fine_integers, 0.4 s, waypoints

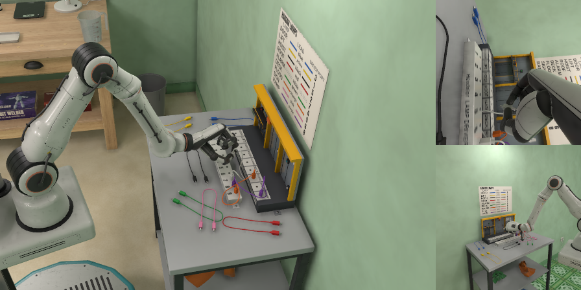R 742 9 893, 64 -52 -57, 76 55 35, 0, tips 24 52 154, 26 79 157, 9 64 89, -15 61 79, -32 60 72. Base. Camera 66 -1074 2033, 37 66 -65, 89 -45 4
74230,884,89314,11606,18396,-1405,0,2403,5213,15406,2577,7930,15690,908,6399,8911,-1467,6102,7918,-3154,5985,7176,0,0,0

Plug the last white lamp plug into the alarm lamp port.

79612,-370,90983,13830,17161,-5933,0,2628,6699,14710,2837,6432,14799,907,6400,8925,-1496,6129,7901,-3130,5977,7146,-11,14,0
